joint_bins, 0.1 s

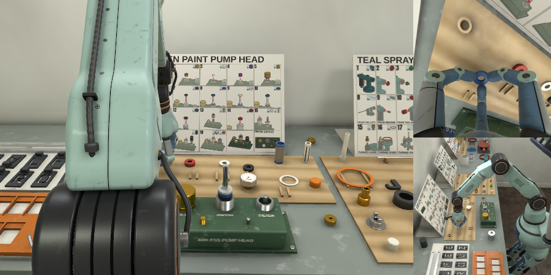R joints -4 33 98 -1 41 95, 504 40 33, 1 0 -100, 1 -100 0, 23, tips 0 -21 132, 16 9 133, -16 9 133. Torso joints 280. Base. Camera -276 -92 501, 89 2 -45, 2 -100 0

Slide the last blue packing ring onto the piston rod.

132 117 139 129 129 123 14 128 128 128 128 128 128 128 128 128 128 128 128 128
